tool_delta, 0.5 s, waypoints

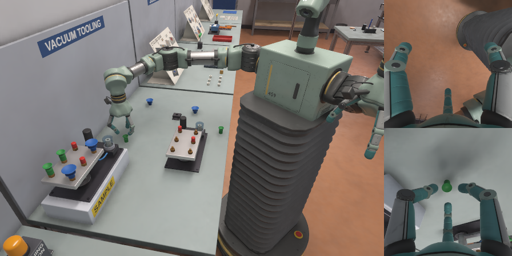R -294 635 890, 1 100 0, 92 -1 39, 46, tips 0 -31 146, 27 16 147, -27 15 147. L 424 355 489, 0 100 0, -62 0 78, 142, tips 0 82 147, 71 -41 147, -71 -41 147. Base. Camera 700, 0 57 82, 100 -1 0

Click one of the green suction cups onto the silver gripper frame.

R502496511500500500499t500501500i499499500m501499500 L500500500 B500500500
